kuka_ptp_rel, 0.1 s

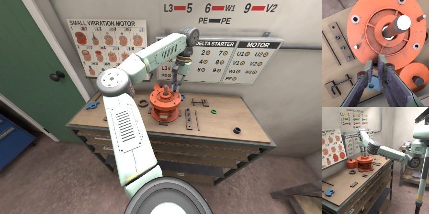R joints -41 109 79 80 72 113 158, 752 8 160, -12 11 -99, 37 93 6, 10. Torso joints 621. Base. Head 9 43. Camera 238 13 495, 72 11 -68, 15 -99 0

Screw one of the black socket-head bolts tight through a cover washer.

PTP_REL {A1 -0.05, A2 0.00, A3 -0.05, A4 0.12, A5 0.05, A6 -0.01, A7 0.19}
GRIP(7.2)
